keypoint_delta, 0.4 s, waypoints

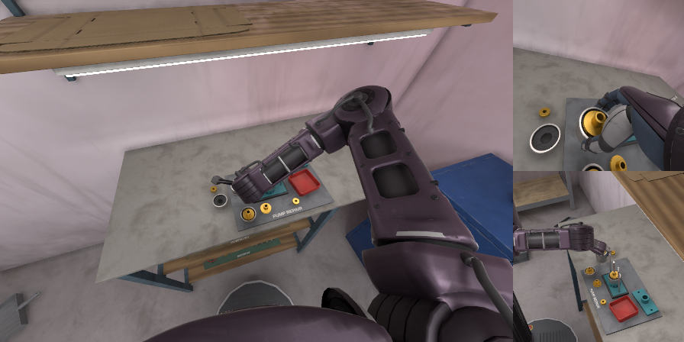R -61 493 329, -33 94 9, 27 0 96, 50, tips 11 6 105, 20 67 105, 4 68 106, -8 35 47, -18 35 42. Base. Head -7 52. Camera 1524, 0 78 62, 100 0 0

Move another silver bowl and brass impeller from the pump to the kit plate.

R499584499504500516500500488t506542489i498479495m500477493r500500500l501499501 B500500500 E502500
